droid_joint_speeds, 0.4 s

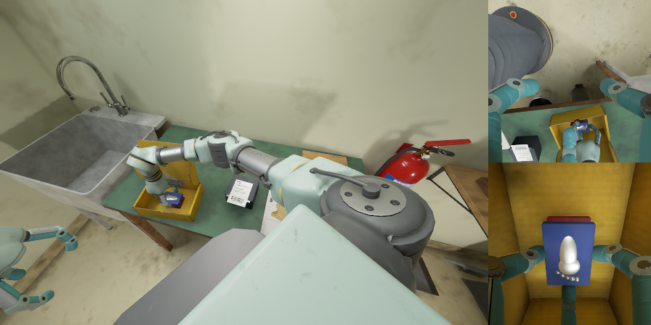R joints 68 10 -86 60 -138 94 102, 575 -58 45, 0 0 -100, -18 98 0, 55, tips 0 -38 146, 32 17 146, -29 15 146. L joints 89 46 -76 128 -127 125 93, 388 195 302, 0 0 -100, 57 82 0, 80, tips 0 48 147, 41 -24 146, -41 -24 147. Torso joints 459. Base. Head -42 49. Camera 86 -51 692, 49 -44 -75, -67 -75 0

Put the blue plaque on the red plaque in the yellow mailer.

[-0.02, -0.02, 0.00, -0.05, 0.00, -0.03, -0.01, 0.60, 0.000, -0.046, 0.012, 0.043, 0.044, 0.020, -0.023, 0.019, 0.006, 0.00, 0.00, 0.00, 0.00, 0.00, 0.00, 0.00, 0.44, 0.000, 0.000, 0.000, 0.000, 0.000, 0.000, 0.000, 0.000, 0.000, 0.000, 0.000, 0.000, 0.000, 0.00, 0.00]
